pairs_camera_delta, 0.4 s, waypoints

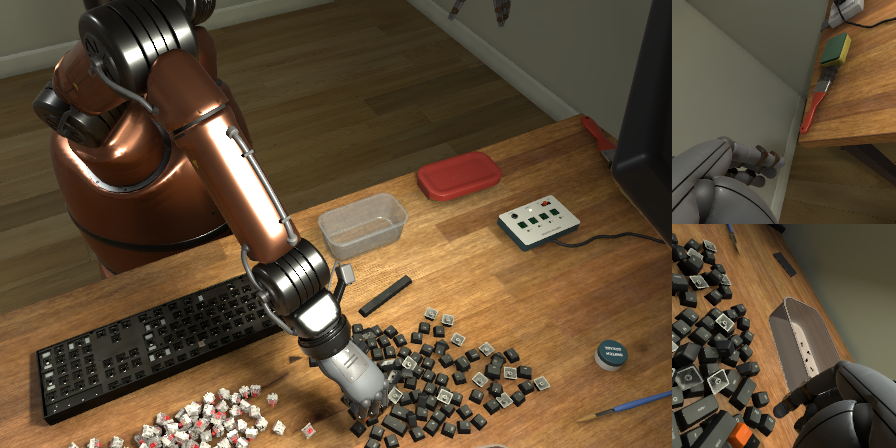R 34 233 757, 0 68 73, 74 50 -46, 18, tips 13 18 104, 13 61 106, 5 36 63, -9 34 56. L 285 -417 1162, 0 68 73, -97 -17 16, 81, tips 13 10 103, 18 -89 104, 3 -89 105, -11 -90 102. Camera 770, 0 -68 -73

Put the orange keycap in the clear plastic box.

R: position x=+2 y=+24 z=+25 rotation rx=+0.4 ry=+0.5 rz=+0.5 grip=+1 thumb thumb_x=+0 thumb_y=-1 thumb_z=+0 index index_x=+0 index_y=+0 index_z=+0 middle middle_x=+0 middle_y=+0 middle_z=+0 ring ring_x=+0 ring_y=+0 ring_z=+0 | L: position x=+0 y=+0 z=+0
